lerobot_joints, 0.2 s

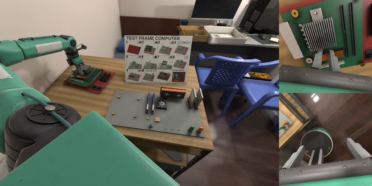R joints 113 56 -91 124 -69 98 -111, 442 -235 284, 0 0 -100, 0 -100 0, 110. L joints 58 98 -76 78 98 -74 -23, 369 795 59, 0 0 -100, -5 -100 0, 17. Torso joints 603. Base. Head 40 47. Camera 115 53 574, 52 44 -73, 64 -77 0
{"right_j1.pos": 113.1, "right_j2.pos": 56.2, "right_j3.pos": -91.2, "right_j4.pos": 123.9, "right_j5.pos": -69.2, "right_j6.pos": 97.6, "right_j7.pos": -111.0, "right_grip.pos": 100, "left_j1.pos": 58.2, "left_j2.pos": 98.3, "left_j3.pos": -75.6, "left_j4.pos": 78.1, "left_j5.pos": 98.1, "left_j6.pos": -74.1, "left_j7.pos": -23.4, "left_grip.pos": 15, "t1.pos": 603.3, "forward.pos": 0.0, "left.pos": 0.0, "turn_left.pos": 0.0, "pan.pos": 39.9, "tilt.pos": 47.1}

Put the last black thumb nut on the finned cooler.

{"right_j1.pos": 113.1, "right_j2.pos": 56.2, "right_j3.pos": -91.2, "right_j4.pos": 123.9, "right_j5.pos": -69.2, "right_j6.pos": 97.6, "right_j7.pos": -111.0, "right_grip.pos": 100, "left_j1.pos": 58.9, "left_j2.pos": 99.2, "left_j3.pos": -73.5, "left_j4.pos": 79.2, "left_j5.pos": 97.6, "left_j6.pos": -76.7, "left_j7.pos": -22.9, "left_grip.pos": 15, "t1.pos": 603.3, "forward.pos": 0.0, "left.pos": 0.1, "turn_left.pos": 0.0, "pan.pos": 39.9, "tilt.pos": 47.1}
